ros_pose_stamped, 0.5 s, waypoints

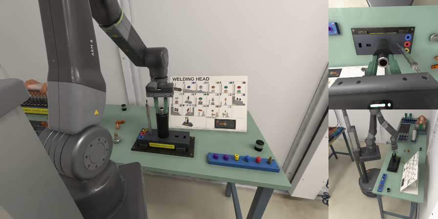R 332 -251 193, 0 0 -100, 36 93 0, 27. Base. Camera -247 -154 504, 87 -16 -46, -22 -97 -6
pose: {position: {x: 0.3323, y: -0.2510, z: 0.1925}, orientation: {x: 0.182, y: 0.983, z: 0.001, w: 0.000}}
gripper: {position: 0.0272}
base: {forward: 0.0000, left: 0.0000, turn_left: 0.000}

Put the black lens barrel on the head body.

pose: {position: {x: 0.3328, y: -0.2507, z: 0.1912}, orientation: {x: 0.184, y: 0.983, z: 0.001, w: 0.000}}
gripper: {position: 0.0422}
base: {forward: 0.0001, left: 0.0001, turn_left: 0.000}
